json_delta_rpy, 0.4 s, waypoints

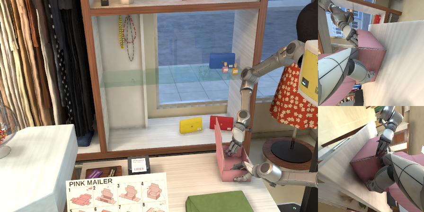R 476 -132 32, 58 0 -81, 14 99 10, 11, tips 17 40 132, 26 66 135, 6 66 135, -11 65 131. L 518 97 28, 68 -20 -70, 20 98 -8, 3, tips 19 -49 131, 24 -68 134, 6 -69 135, -11 -70 131. Base. Camera 1058 1336 1118, -11 -89 -45, -99 13 -3

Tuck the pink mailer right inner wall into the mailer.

{"right": {"position": {"x": 0.8, "y": -1.7, "z": -5.6}, "rotation": {"roll": 1.6, "pitch": -5.4, "yaw": 2.0}, "grip": 0.01, "thumb": {"thumb_x": -2.8, "thumb_y": 27.7, "thumb_z": -12.3}, "index": {"index_x": -3.2, "index_y": -21.1, "index_z": -9.0}, "middle": {"middle_x": -0.4, "middle_y": -14.2, "middle_z": -6.9}, "ring": {"ring_x": 0.0, "ring_y": -6.0, "ring_z": -2.0}}, "left": {"position": {"x": 2.1, "y": -1.0, "z": -8.0}, "rotation": {"roll": -0.6, "pitch": -4.5, "yaw": -0.7}, "grip": 0.00, "thumb": {"thumb_x": 3.0, "thumb_y": -28.9, "thumb_z": -16.5}, "index": {"index_x": -1.7, "index_y": 17.0, "index_z": -6.4}, "middle": {"middle_x": -0.5, "middle_y": 9.7, "middle_z": -3.8}, "ring": {"ring_x": 0.0, "ring_y": 5.6, "ring_z": -1.9}}}
